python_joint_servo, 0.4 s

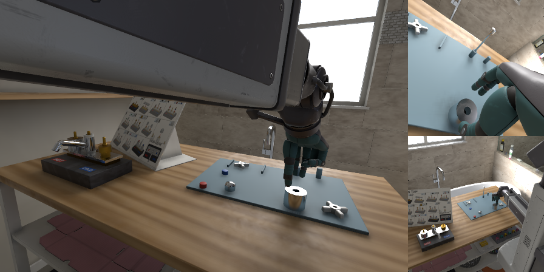R joints 10 83 53 1 -46 -1, 684 -91 84, 0 1 -100, 99 -15 0, 57, tips 15 12 122, 24 84 123, 6 84 123, -8 32 78, -18 32 70. Torso joints 705. Base. Camera 201 -141 273, 83 52 -22, 54 -84 3
arm.servo_j([0.172, 1.456, 0.053, 0.025, -0.811, -0.025])
arm.gripper.move(0.057)
arm.move_thumb(0.015, 0.012, 0.122)
arm.move_index(0.024, 0.084, 0.123)
arm.move_middle(0.006, 0.084, 0.123)
arm.move_ring(-0.008, 0.032, 0.078)
arm.move_little(-0.018, 0.032, 0.070)
torso.move(0.705)
base.move(0.000, 0.000, 0.000)

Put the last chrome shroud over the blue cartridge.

arm.servo_j([0.187, 1.440, 0.056, 0.034, -0.790, -0.048])
arm.gripper.move(0.058)
arm.move_thumb(0.015, 0.011, 0.122)
arm.move_ring(-0.009, 0.031, 0.078)
